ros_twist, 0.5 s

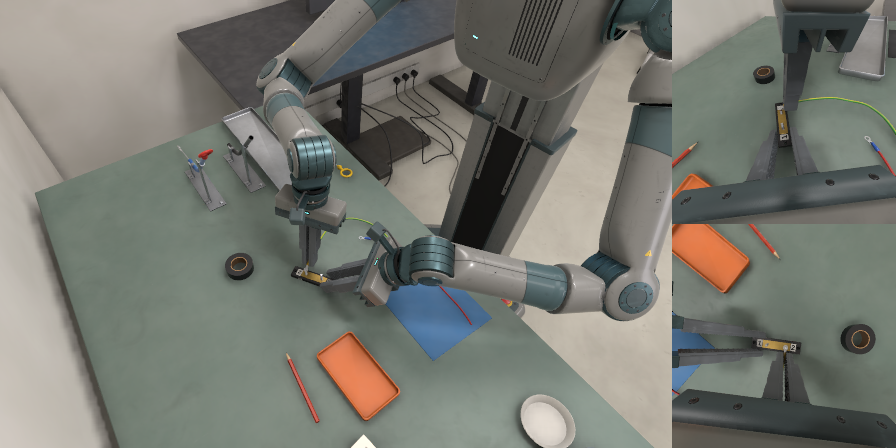R 579 -67 45, 12 6 -99, 43 -91 0, 4. L 573 -7 20, 30 -65 -69, -91 -42 1, 24. Camera 896 358 809, -43 -46 -78, -74 68 0

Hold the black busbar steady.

right_twist: {linear: {x: -0.005, y: -0.003, z: -0.007}, angular: {x: 0.07, y: -0.12, z: 0.00}}
right_gripper: {position: 0.000}
left_twist: {linear: {x: 0.000, y: 0.000, z: 0.000}, angular: {x: 0.00, y: 0.00, z: 0.00}}
left_gripper: {position: 0.010}
